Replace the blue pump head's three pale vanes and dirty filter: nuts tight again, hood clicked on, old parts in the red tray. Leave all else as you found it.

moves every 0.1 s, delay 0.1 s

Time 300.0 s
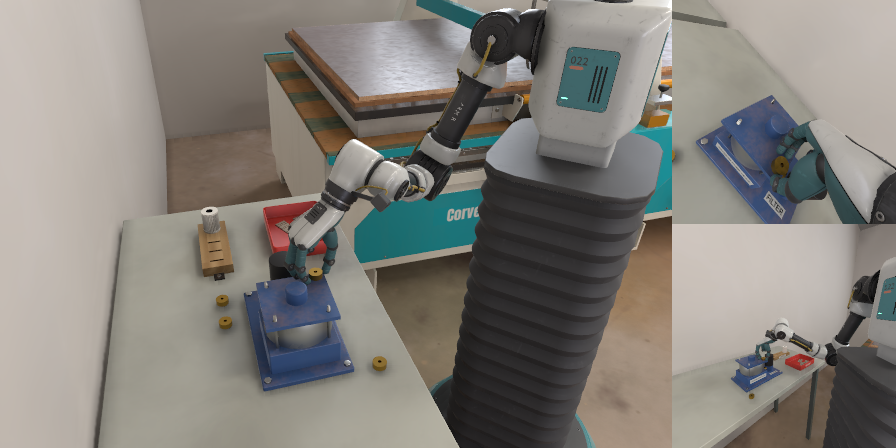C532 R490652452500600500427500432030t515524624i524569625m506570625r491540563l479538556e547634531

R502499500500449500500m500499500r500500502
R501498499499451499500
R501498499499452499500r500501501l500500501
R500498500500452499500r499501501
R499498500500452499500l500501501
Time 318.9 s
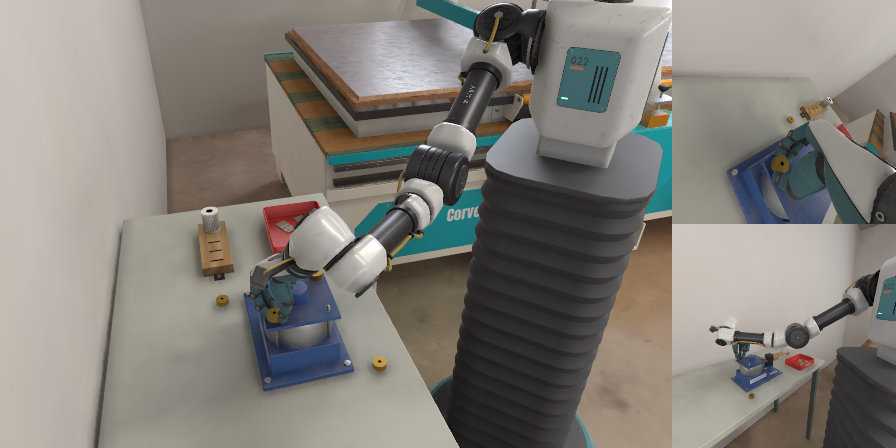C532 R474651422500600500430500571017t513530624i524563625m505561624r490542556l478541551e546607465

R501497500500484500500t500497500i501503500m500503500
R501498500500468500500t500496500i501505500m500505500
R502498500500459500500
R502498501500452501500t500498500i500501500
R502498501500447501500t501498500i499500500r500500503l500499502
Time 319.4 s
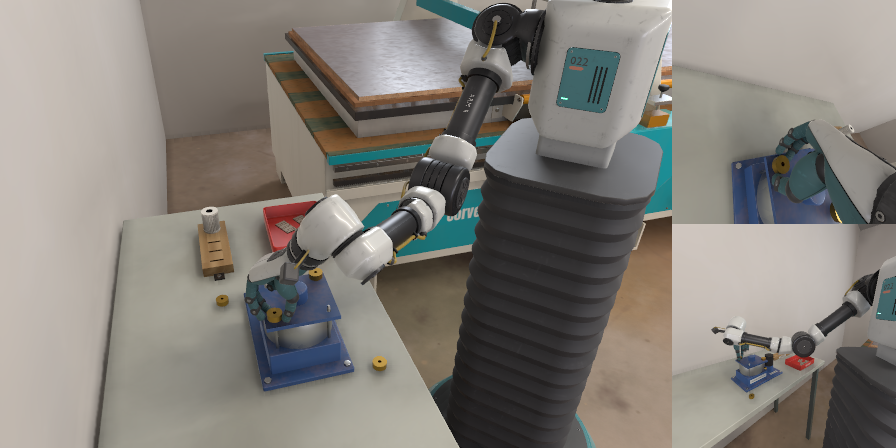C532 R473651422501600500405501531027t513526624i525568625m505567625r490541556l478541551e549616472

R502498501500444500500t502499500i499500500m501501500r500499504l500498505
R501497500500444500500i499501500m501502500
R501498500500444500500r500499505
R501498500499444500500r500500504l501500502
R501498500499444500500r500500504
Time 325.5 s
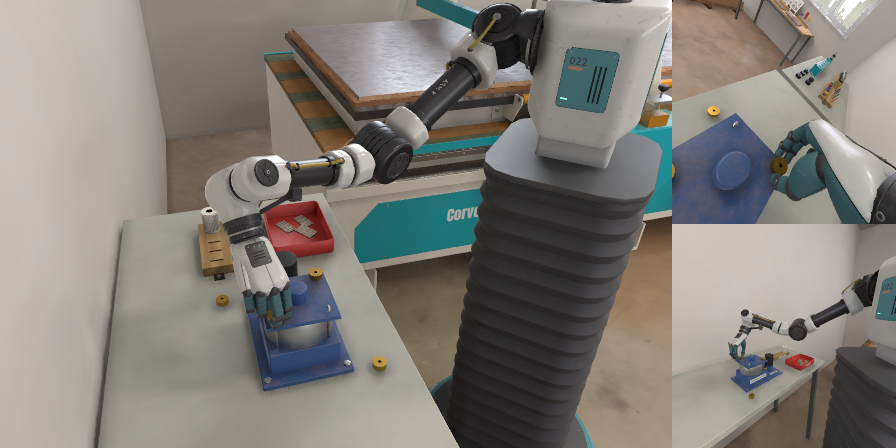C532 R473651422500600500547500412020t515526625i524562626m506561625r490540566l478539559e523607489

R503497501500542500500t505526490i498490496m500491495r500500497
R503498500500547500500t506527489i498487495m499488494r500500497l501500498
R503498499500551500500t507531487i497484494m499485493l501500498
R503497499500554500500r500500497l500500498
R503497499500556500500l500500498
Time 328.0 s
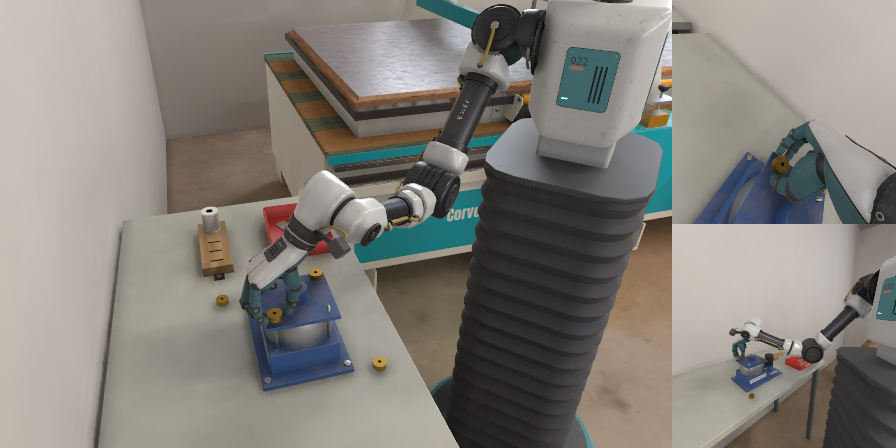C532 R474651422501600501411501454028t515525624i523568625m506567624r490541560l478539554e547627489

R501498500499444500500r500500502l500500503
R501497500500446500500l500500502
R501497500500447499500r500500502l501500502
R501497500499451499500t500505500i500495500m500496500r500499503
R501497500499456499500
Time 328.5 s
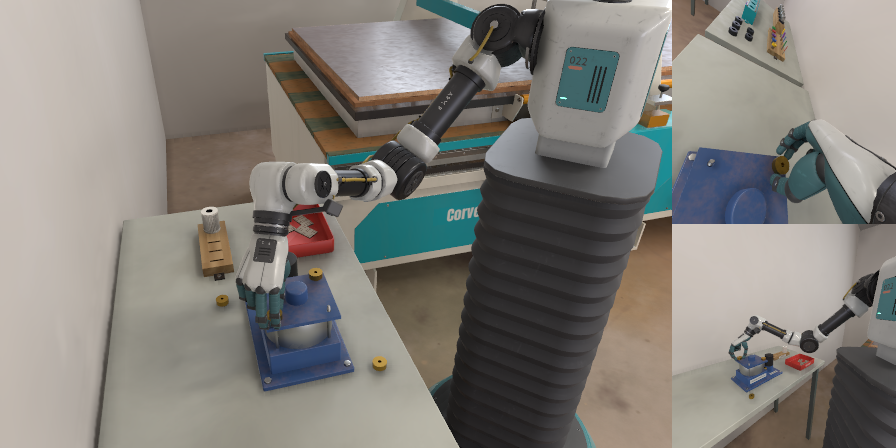C532 R474651422499600501494501400029t515525624i524568625m506569625r490541563l478539559e530620498

R501498501500460499500i500494500m500495500
R502497500500472500500t500499500i500495500m500495500r500500501
R503497500500487500500t499502500i500498500m500499500
R502497501t500516496i499494498m500495498r500501499l500500499
Rt501529489i498489495m499491495r500500497l500500497
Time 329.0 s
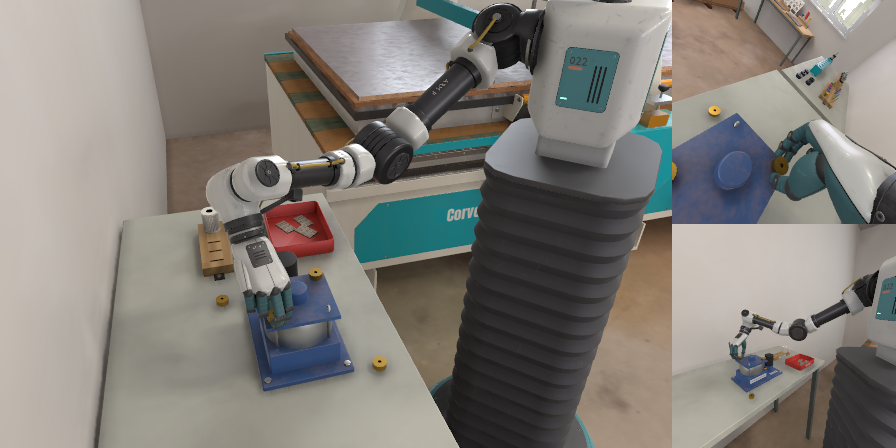C532 R474651422500600500550500413022t516526625i524562626m506563625r490540566l479539559e523606488

R502497500500501500500t502534485i498485494m499486493l501500497
R501497500500512500500t502532486r500500497
R502497499500528500500t502532487i497484494m499485493r500500497l501501498
R502497499500538500500l501500498
R502497500500545500500r500500497l500500498
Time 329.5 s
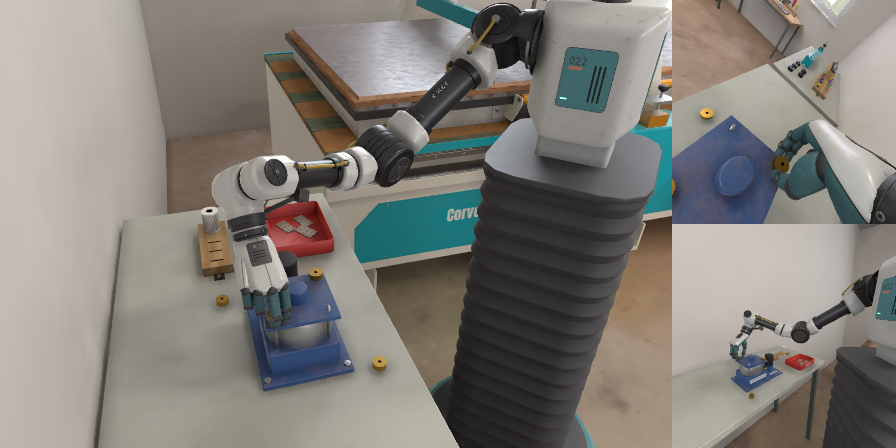C532 R474651422500600501526500403017t516530624i524561625m505562624r490540562l479540555e527615496

R501497500500549501500
R501497499500551501500t502532486r500501497l500500498
R501497500500554501500
R501497500500556500500
R501497500500557500500r500501498l500501499
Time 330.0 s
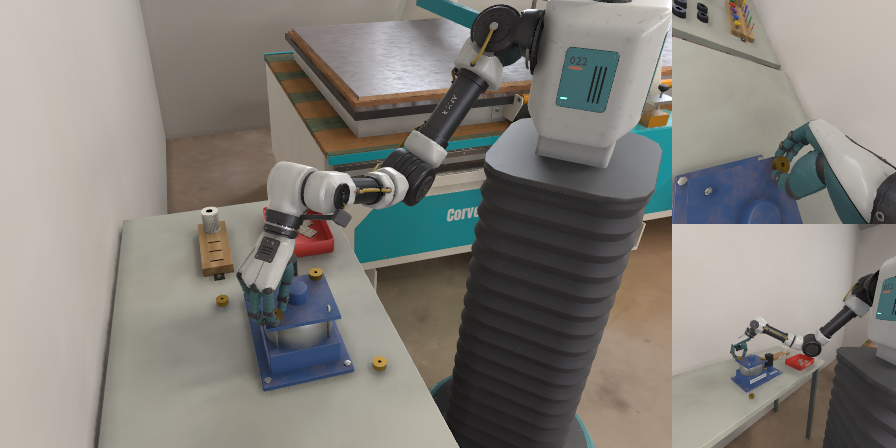C532 R474651422501600500446500416017t516530624i523561625m505563624r490540558l479540553e539626497

R501497500501556501500
R501497501501556501500
R502497501501556500500r500502499l500501499
R502497501501556500500
R502497501501551500500
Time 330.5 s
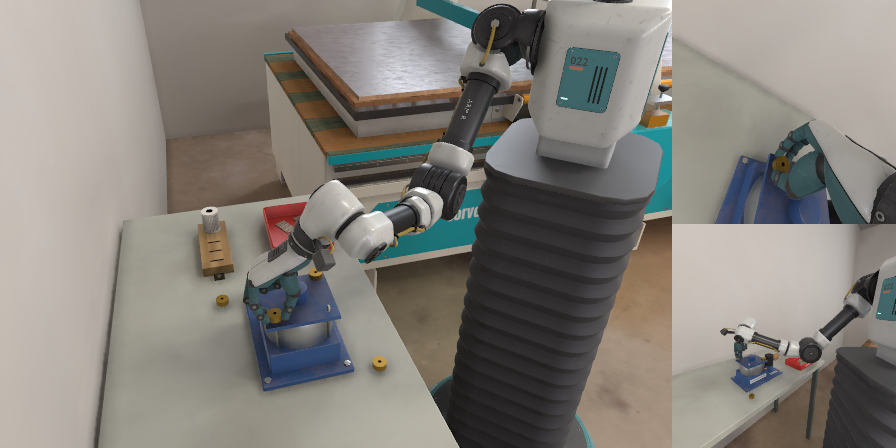C532 R473651422500600499400501505017t515531624i523561625m505563625r490542556l478541552e551623479

R503497501501544500500
R503497501501539500500t501527489i498486495m500486494
R503497501500525500500t500512497i499494498m500494498
R503497501500508499500t500499500i500501500m500501500
R503497501500487499500t500497500i500503500m500502500
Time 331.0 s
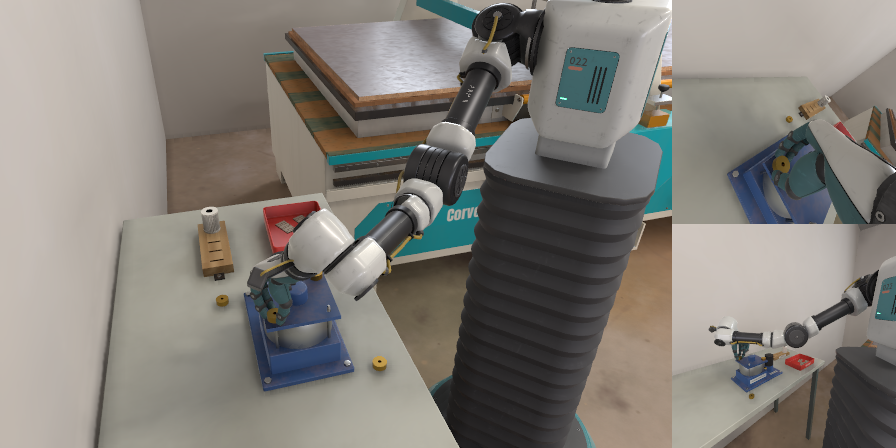C532 R473651422499600500431499572017t515530624i523562625m505563625r490543556l478541551e546605464

R503498501500470499500t500496500i500504500m500504500
R503499502500461500500t500495500i500505500m501505500r500499504l500500502
R501499501500453500500l500499503
R501499500500447500500t500498500m501501500r500498507l501498506
R501499500500445500500
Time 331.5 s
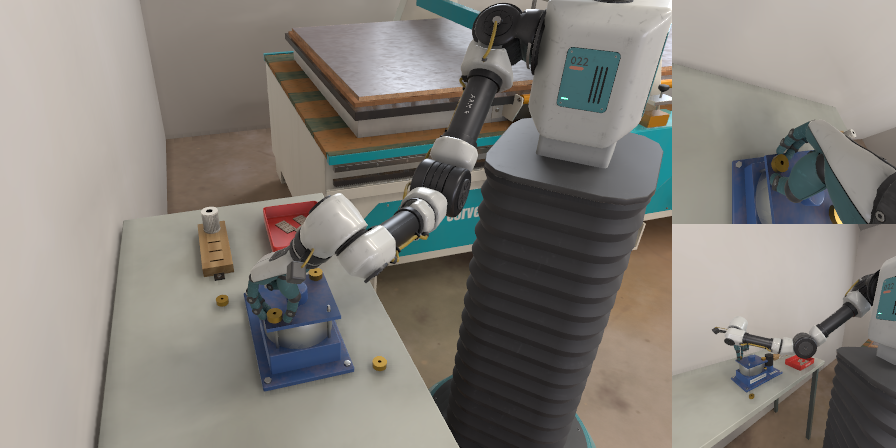C532 R474651422500600500403500526029t515525624i523569626m506570625r490542559l478541553e550619475

R501498501500444500500r499501503l500500503
R501498501500444500500t500501500r500500502l500500502
R501498500499445500500r500500502l500500502
R502498500499444499500r500499502
R502498500500445499500
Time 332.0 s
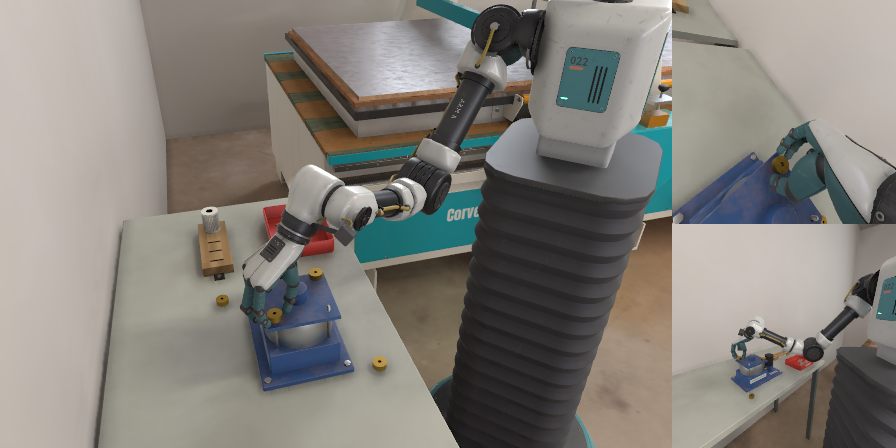C532 R474651422500600501429500430029t515525624i523569626m506569625r490541565l478539558e543627494

R501498500500447500500
R501498500499449499500t500504500i500495500m500495500
R501498501499453499500i500494500
R501498501500457499500t499499500i500494500m500495500
R502498500500463499500i500495500m500495500
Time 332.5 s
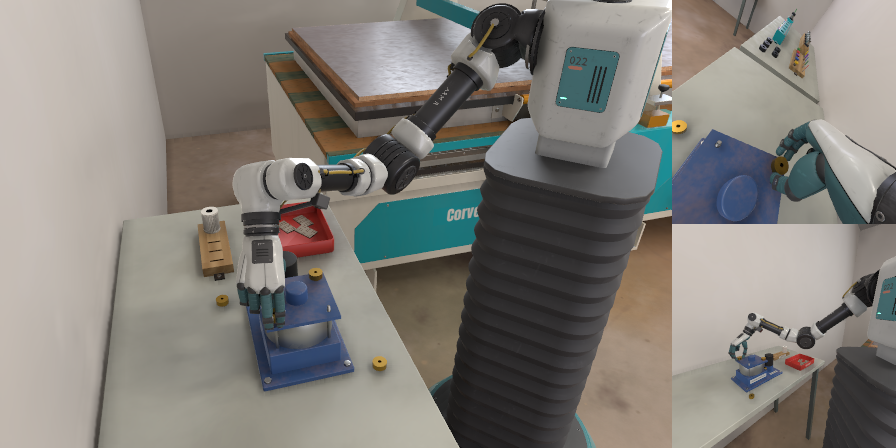C532 R473651422499600500517500401024t516526624i523565626m506566625r490541566l478539559e527615496

R503497500500478499500t500508498i500496498m500497498
R502497501500496499500t502522494i499490496m500493496r500500497l501500498
R502497502500517500500t502525492i498490496m500492496
R502497501500533500500t502523493r500500497l501500497
R502497501500541500500t503523493i498488497m500491497r500500497
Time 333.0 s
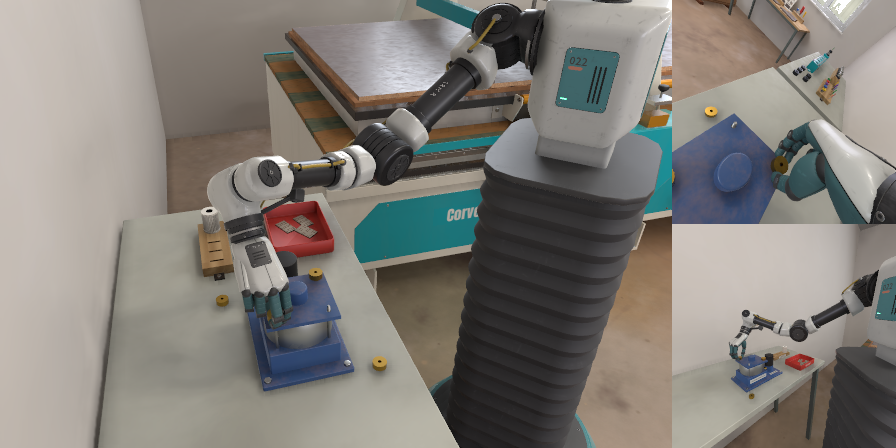C532 R473651422500600500540500408018t514529624i524562625m506561624r490541564l479539558e524609491

R502497500500546500500t505525491i498486495m499489495l501500498
R503498500500550500500t505528489i497484494m499487494r500500497l500500498
R503498500500553500500t506530487i497483493m499485493l500500498
R502498500500555500500r500501497l500500498
R502498499500556501500l500501498
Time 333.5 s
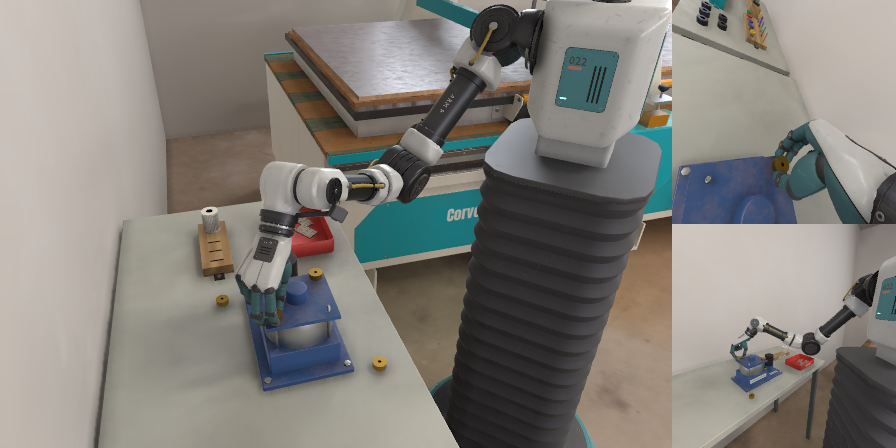C532 R474651422501600500456500410017t513530624i524562625m505562624r490540560l479540554e537625499

R502498499501556501500r500501498l500501498
R502497499501557500500
R502497499501556500500r500501498l500501499
R502498500501556500500
R502497500501555500500
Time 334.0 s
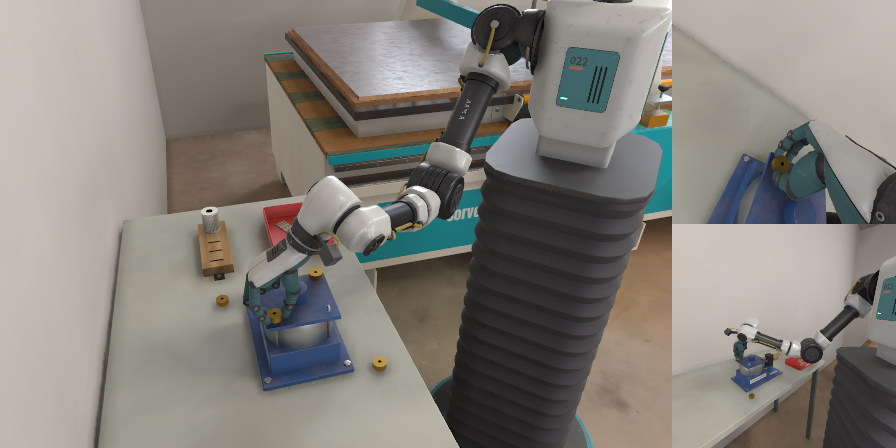C532 R473652422501600499400501502016t514531623i525562625m505562624r490542556l478541551e550622478

R502497499501549500500
R502497499501543500500
R502497500501534500500t504520493i497489496m500491496r500501500
R502497500501519500500t501505499i499497499m500498499r500501500
R502497500500500500500t500499500i500502500m500501500r500499500
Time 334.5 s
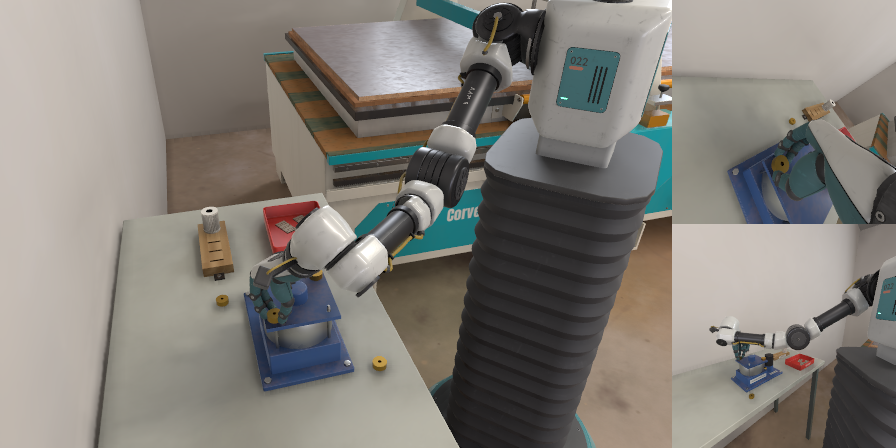C532 R473652422500600500428500569016t514530624i525562625m505562624r490542556l478541551e546607465

R503497500500480500500t500497500i501503500m500503500r500499500
R502497500500466500500t501495500i500505500m500505500r500499501l500500501
R502498500500457500500t501495500i499505500m501505500r500499504
R501498501500450500500t501497500i499503500m501505500l501498505
R501499501500446500500m501501501r500499507l500499503
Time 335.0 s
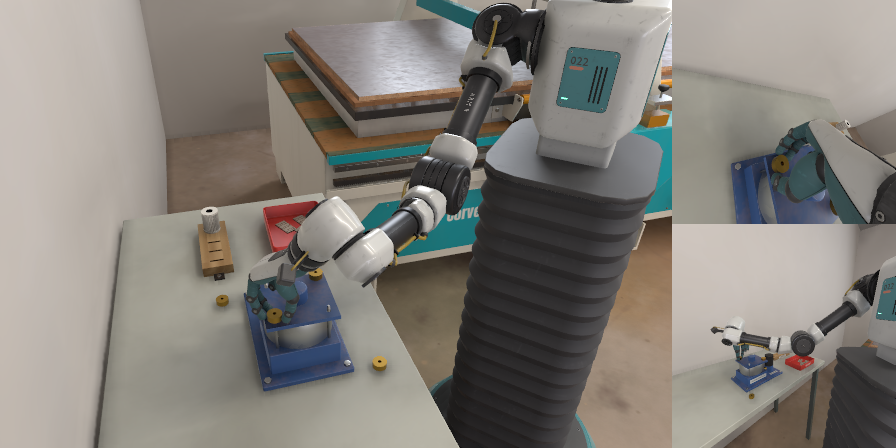C532 R474651422500600500407501536028t514525624i525568625m505568625r491541558l478541552e550617473

R501498501500445500500t500500501l501498504
R501498501500445501500l501498503
R501498500499444501500r499500502l501499503
R502498500499444500500
R502498500500444499500r500500501
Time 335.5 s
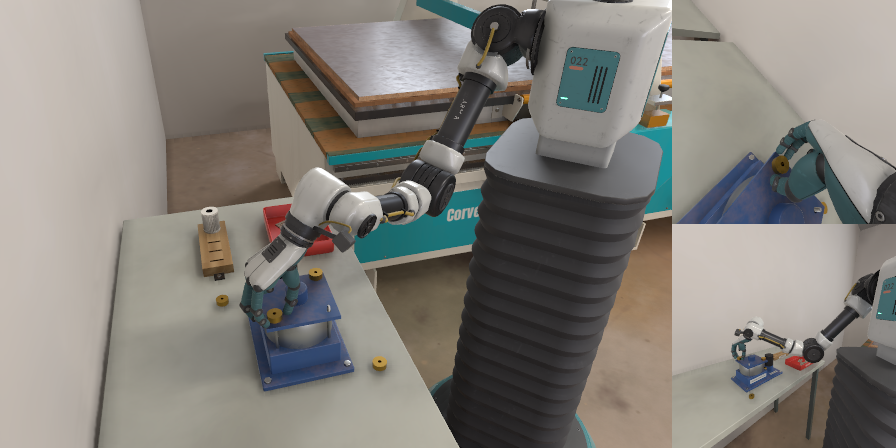C532 R474651422500600500421500439030t515524625i524569625m506569626r490540565l479538558e545627493

R501498500500445499500l500500501
R501497500500448499500
R501497501499451499500t500506500i500495500m500494500
R501497500499455499500
R501498501500459500500t500506500i500495500m500494500
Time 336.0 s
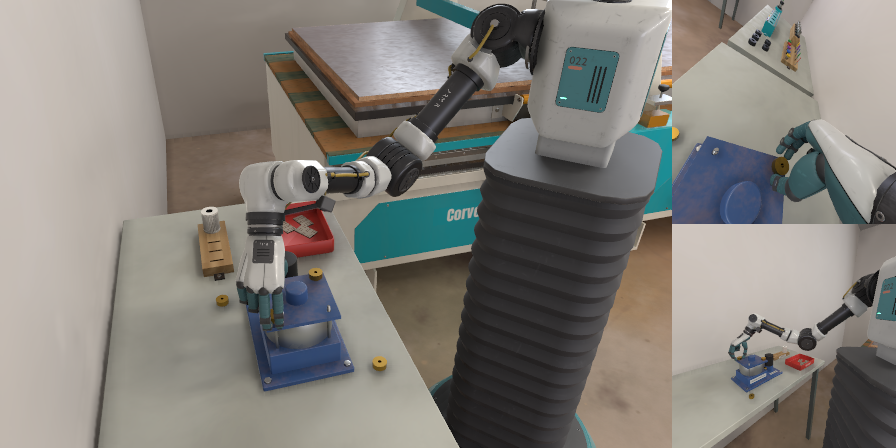C532 R474651422500600500508500400027t515526625i524568625m506568626r490540566l479538559e528617497

R502497500500469500500t500501500i500495500m500496500
R502497500500485499500t500513496i499495498m500494497r500500499l500501499
Rt501526490i498490496m500489494r500500497l500501498
Rt502535485i497487495m499486493l501500497
Rm499485493r500500497l501501497
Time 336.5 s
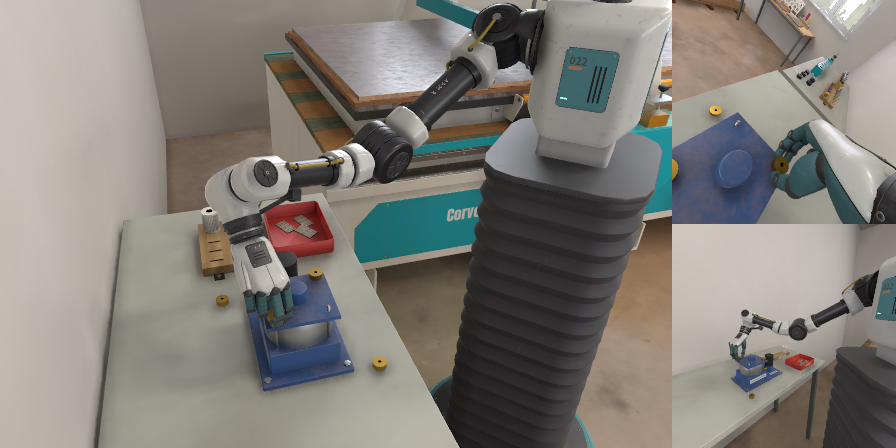C532 R473651422500600500550500413018t517529625i524562625m506562625r490540565l479539558e523606488

R502497499500509500500i498486495r500500497
R502497499500525500500m500484492r500500497l500500498
R502497499500536501500r500500497l500500498
R502497499500544500500
R502497499500548500500t501532486r500501497l500501498
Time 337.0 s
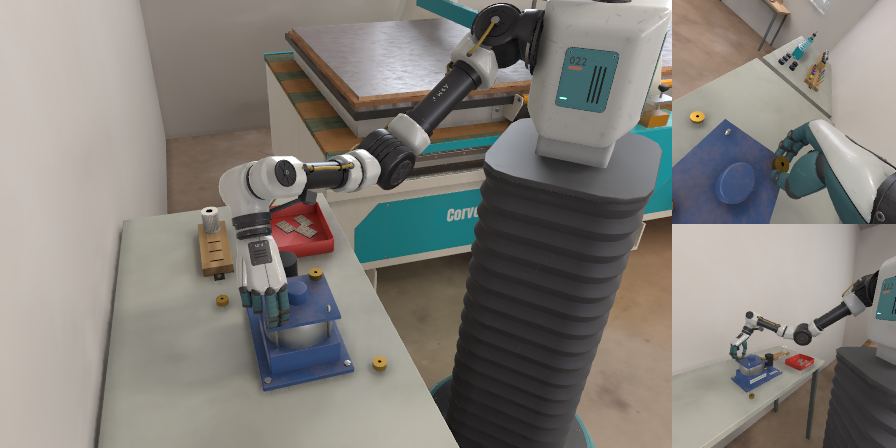C532 R474652422500600500514500401017t517530624i524561625m505562625r491540560l479540554e528617498

R502497499500552500500
R502497499500555501500
R501497500500556501500t502531487m500484493r499501499l500501499
R501497500500557500500
R501497500500557500500
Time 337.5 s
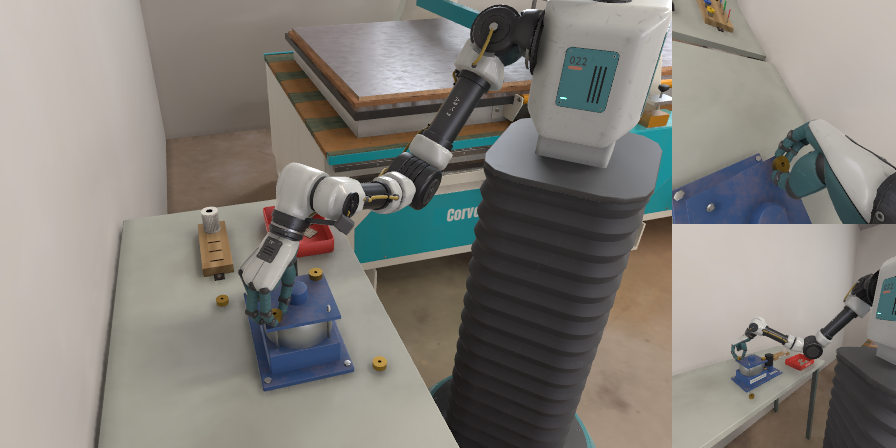C532 R474652422501600500433500426017t515530624i524561625m505563625r490541557l479541552e542627495

R501498500501557501500i498488495r500501499
R502498500501556501500
R502497501501556500500t503530488i498488496r500502499l500500499
R502497501501553500500
R502497501501546501500
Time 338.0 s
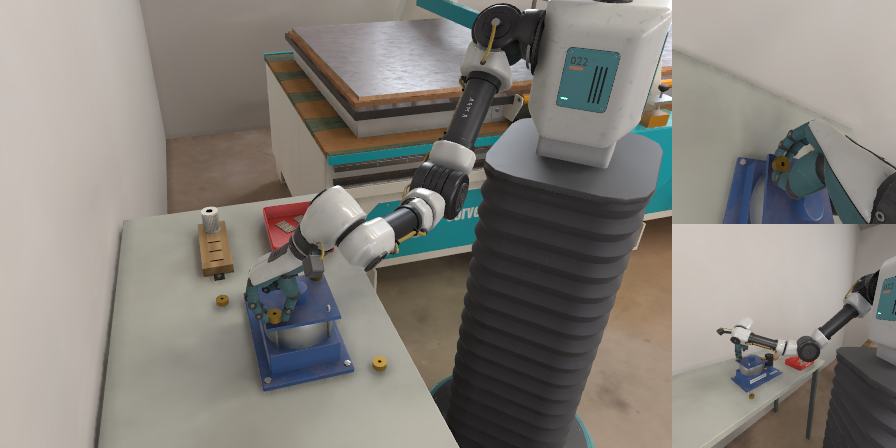C532 R473652422501600499402501521017t515531624i524561624m505563625r490543556l478542551e550620476

R502497500501540500500t502529489m500484493
R503497501501528500500t501514496i499494498m500492497
Rt500499500i500500499m500499500
R503497501500491500500t500498500i500502500m500502500
R503497501500473499500t500496500i500504500m500504500
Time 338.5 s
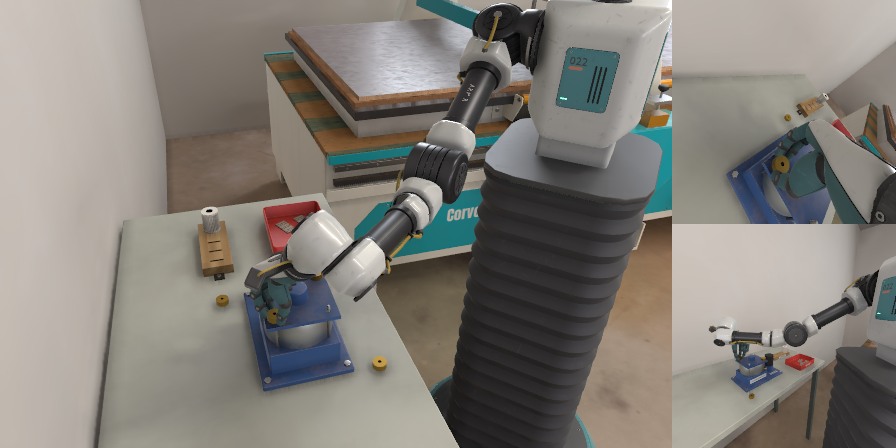C532 R473652422500600500432500573019t515530625i525562625m505564626r490543556l478542551e545605464

R502498501500463500500t500494499i500506500m500505499r500499502l501499502
R501498500499455500500t500496499i499506500m501504499r500497504l501498505
R501499500500448500500t500498500i499504501m501502500r500499504l500499504
R501499501500445501500i499500500m501500500r500497504l500499503
R501499501500444501500t500501500i500498500r500499506
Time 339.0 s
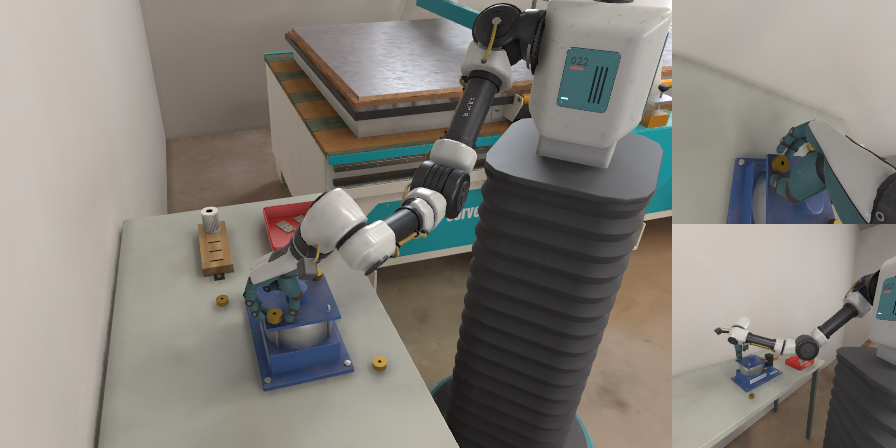C532 R474651422501600500401501510031t515524624i524571625m506570625r490541559l478540555e551622478

R501498501500444500500t500501500l500500502
R501497500499444500500
R501498500499444499500r500500502l500500502
R501498500500445499500r500500501
R501497500500446500500l501500502
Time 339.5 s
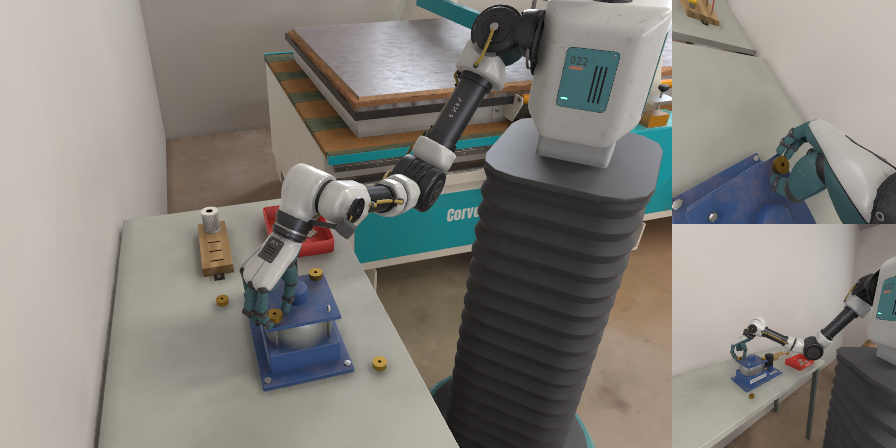C532 R474652422500600501441500419029t515525624i524569625m506569625r490540566l478540557e540626497

R501498501499447499500t500501500i500498500m500498500l501500502
R501498501499452499500t500504500i500496500m500495500
R501497501500458499500i500496500
R502497500500461499500t500501500i500496500m500495500
R502497500499475500500t499498500i500496500m500495500
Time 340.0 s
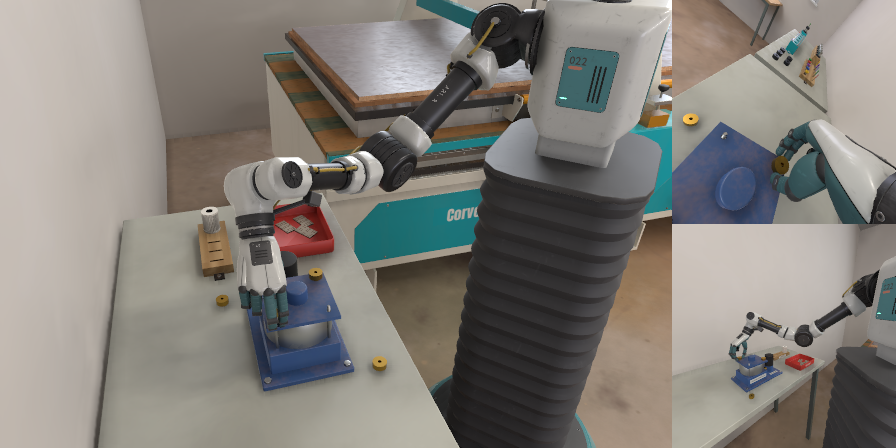C532 R473652422500600501529501404024t516527624i524565625m506565625r490540566l479539560e525612493

R502497500499492500500t500503500i499499500m500499500
R502498501500513500500t501518495i499494498m500494497r500500498l500500498
R502498502501531500500t502526492i498491497m499491496r500500497
R502498502500540500500t503525491i499490496m499491495r500500497l501500497
R502498500500545500500t505526491i498488496m499489495r500500497
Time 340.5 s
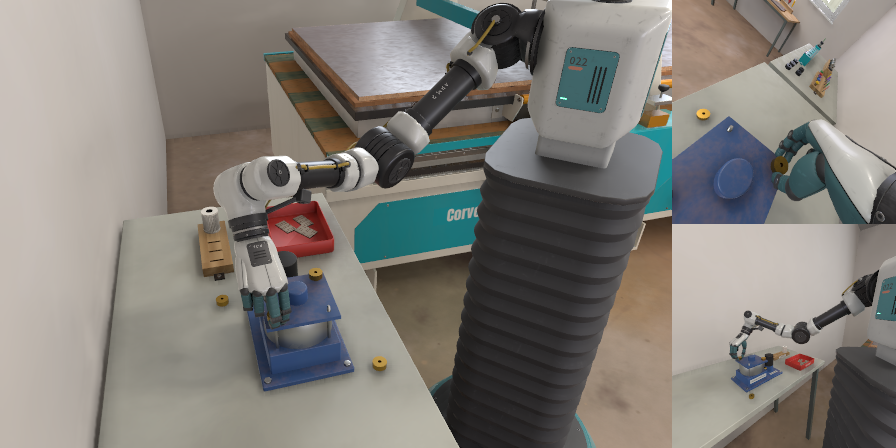C532 R473651422500600500530500405018t514529624i524563625m506562625r490540564l479540558e525612494

R502498500500549500500t506530488i498485494m500486493r500500497l501500498
R503498499500553500500r500500497l500500498
R503498499500556500500t506531487i497483494m500484493r500500497l500500498
R503498499500556501500m499484493r500500497l500500498
R503498500501557501500
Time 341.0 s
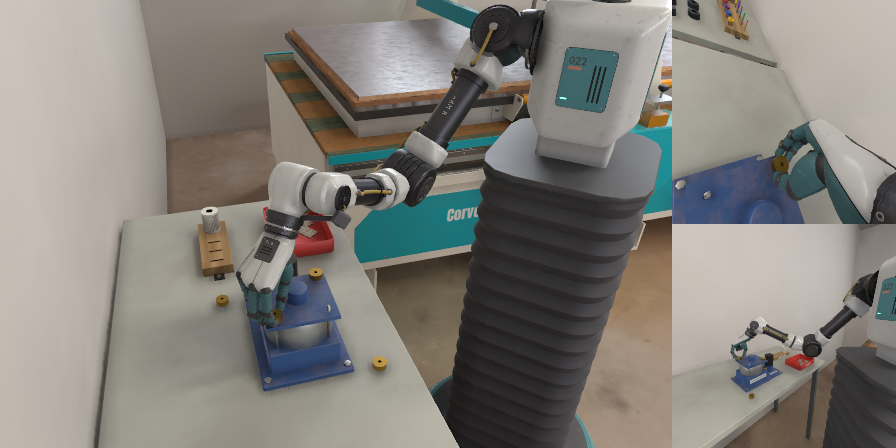C532 R473652422501600500442501418017t513530624i524562625m507562624r490540560l479540555e540626497

R503498499501557500500t508531487r500501498l500501498
R502498499501557500500
R502498499501556501500
R503498499501556501500r499501499l500501499
R503498499500550501500
